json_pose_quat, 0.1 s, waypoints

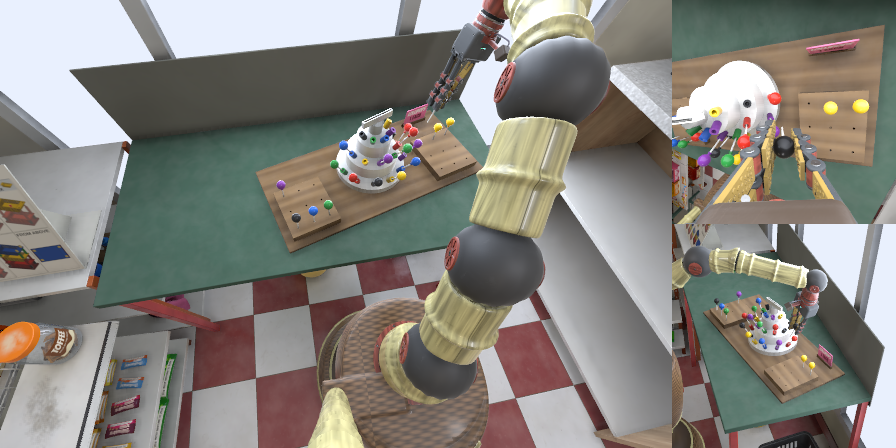R 666 -183 213, -11 30 -95, 28 -91 -32, 21. Camera 42 181 722, 46 -5 -88, -11 -99 0
{"arm": {"position": [0.666, -0.183, 0.213], "rotation": [0.158, -0.976, -0.148, 0.034], "gripper": 0.021}}

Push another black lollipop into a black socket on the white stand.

{"arm": {"position": [0.674, -0.156, 0.210], "rotation": [0.149, -0.977, -0.147, 0.029], "gripper": 0.013}}
